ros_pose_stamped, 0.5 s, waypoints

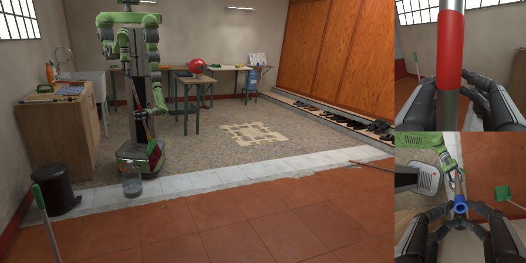R 503 138 1097, 1 -1 -100, 95 31 0, 18, tips 18 -16 146, 18 17 147, -18 7 143, -18 -6 143. L 492 157 787, 71 -71 0, -71 -71 0, 0, tips 18 6 144, 18 -5 142, -18 -5 143, -18 6 143. Base. Camera 2040 807 1347, -92 -9 -39, -11 99 2
right_pose: {position: {x: 0.5026, y: 0.1378, z: 1.0969}, orientation: {x: 0.589, y: 0.808, z: -0.002, w: 0.005}}
right_gripper: {position: 0.0177}
right_thumb: {thumb_x: 0.0182, thumb_y: -0.0165, thumb_z: 0.1464}
right_index: {index_x: 0.0184, index_y: 0.0173, index_z: 0.1469}
right_middle: {middle_x: -0.0184, middle_y: 0.0067, middle_z: 0.1427}
right_ring: {ring_x: -0.0184, ring_y: -0.0059, ring_z: 0.1427}
left_pose: {position: {x: 0.4923, y: 0.1568, z: 0.7867}, orientation: {x: 0.652, y: -0.270, z: 0.653, w: 0.273}}
left_gripper: {position: 0.0000}
left_thumb: {thumb_x: 0.0184, thumb_y: 0.0061, thumb_z: 0.1437}
left_index: {index_x: 0.0184, index_y: -0.0053, index_z: 0.1424}
left_middle: {middle_x: -0.0184, middle_y: -0.0053, middle_z: 0.1432}
left_ring: {ring_x: -0.0184, ring_y: 0.0060, ring_z: 0.1429}
base: {forward: 0.0000, left: 0.0000, turn_left: 0.000}

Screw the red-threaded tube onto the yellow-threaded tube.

right_pose: {position: {x: 0.5028, y: 0.1376, z: 1.0979}, orientation: {x: 0.589, y: 0.808, z: -0.001, w: 0.004}}
right_gripper: {position: 0.0018}
right_thumb: {thumb_x: 0.0181, thumb_y: -0.0050, thumb_z: 0.1417}
right_index: {index_x: 0.0204, index_y: 0.0019, index_z: 0.1407}
right_middle: {middle_x: -0.0184, middle_y: 0.0023, middle_z: 0.1409}
right_ring: {ring_x: -0.0184, ring_y: -0.0016, ring_z: 0.1408}
left_pose: {position: {x: 0.4924, y: 0.1566, z: 0.7866}, orientation: {x: 0.653, y: -0.271, z: 0.653, w: 0.272}}
left_thumb: {thumb_x: 0.0184, thumb_y: 0.0012, thumb_z: 0.1436}
left_index: {index_x: 0.0184, index_y: -0.0008, index_z: 0.1429}
left_middle: {middle_x: -0.0184, middle_y: -0.0003, middle_z: 0.1427}
left_ring: {ring_x: -0.0184, ring_y: -0.0003, ring_z: 0.1430}
base: {forward: -0.0002, left: 0.0001, turn_left: 0.000}
